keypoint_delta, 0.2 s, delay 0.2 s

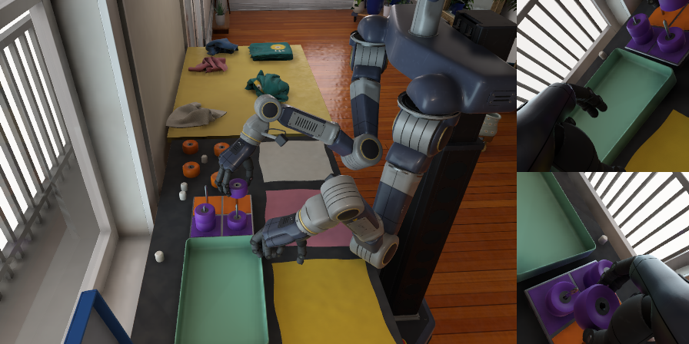R -59 716 891, 0 100 0, -82 0 -57, 50, tips 15 14 124, 24 79 125, 6 78 125, -10 43 56, -22 41 51. L 50 696 622, 0 100 0, 96 0 -29, 75, tips 14 -2 124, 24 -91 126, 6 -92 125, -10 -40 66, -21 -39 60. Base. Camera 848, 0 60 80, 100 0 0

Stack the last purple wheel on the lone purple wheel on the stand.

R499500464486500492513500504t501518497i499491499m500491498r500500500l501499501 L500500500496500502504499499t500500500i500500500m500500500r500500500l500499500 B500500500
